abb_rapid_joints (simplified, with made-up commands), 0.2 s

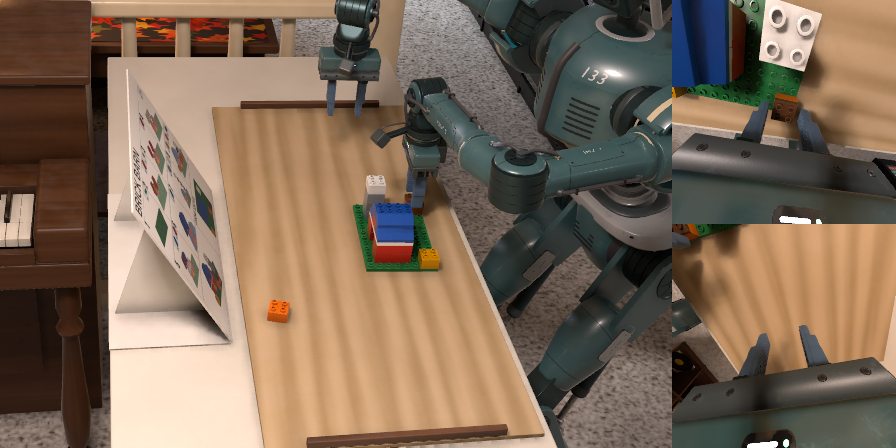R joints 107 62 -102 113 -81 89 -23, 417 -274 132, 0 0 -100, 96 -29 0, 42. L joints 87 3 -93 97 88 -87 78, 353 -76 53, -1 0 -100, -29 -96 0, 42. Torso joints 340. Base. Camera 1249 1351 1189, -37 -72 -59, -91 40 9
T_ROB_R: MoveAbsJ [107.2,61.6,-102.2,112.7,-81.5,89.4,-22.7], v10, fine, tool0;
T_ROB_R: g_MoveTo 42.4;
T_ROB_L: MoveAbsJ [87.4,2.6,-93.5,97.1,87.7,-86.9,77.7], v10, fine, tool0;
T_ROB_L: g_MoveTo 41.7;
Set_torso [339.8];
Set_base [0.0,0.0,0.0];

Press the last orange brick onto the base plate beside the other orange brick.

T_ROB_R: MoveAbsJ [107.3,61.6,-102.1,112.7,-81.3,89.5,-22.7], v10, fine, tool0;
T_ROB_L: MoveAbsJ [91.6,3.4,-90.3,97.6,92.3,-89.8,77.3], v200, fine, tool0;
Set_torso [338.2];
